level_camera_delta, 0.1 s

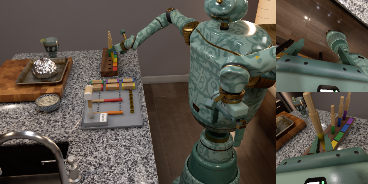R -180 696 1695, -68 43 59, 66 0 75, 17. L 262 564 691, 0 100 0, -34 0 94, 110. Base. Camera 837, -1 52 86, 100 2 0

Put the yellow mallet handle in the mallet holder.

R488505515504500504483 L500500500 B500500500
